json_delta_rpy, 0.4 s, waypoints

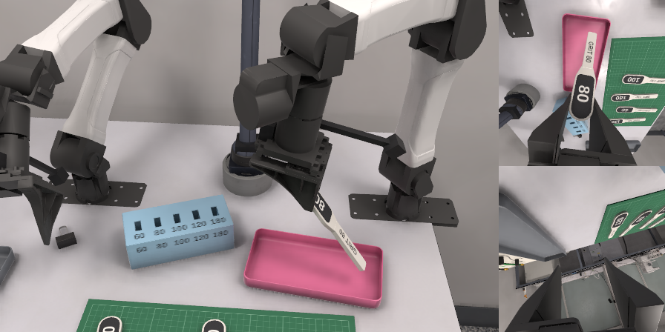R 291 -317 113, 79 14 -60, -8 99 11, 75. L 226 114 171, -1 -13 -99, 97 -23 2, 35. Camera 797 65 693, -77 -6 -63, -8 100 0

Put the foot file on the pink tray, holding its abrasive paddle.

{"left": {"position": {"x": -4.5, "y": -3.2, "z": -32.9}, "rotation": {"roll": 0.2, "pitch": 0.5, "yaw": -1.0}, "grip": 0.45}}
